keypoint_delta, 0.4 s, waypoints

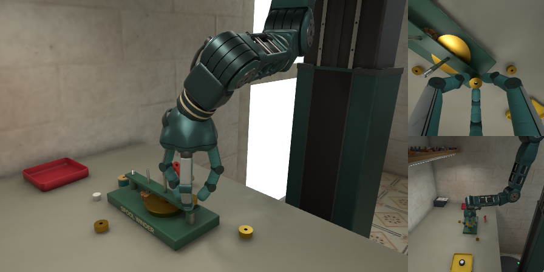R -24 263 474, 0 100 -1, 82 0 -57, 27, tips 0 -23 152, 19 11 152, -19 11 152. Base. Camera 340, 0 31 95, 100 0 0

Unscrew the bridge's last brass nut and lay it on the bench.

R499501499527500498475500505t500505499i497499500m506497500 B500500501
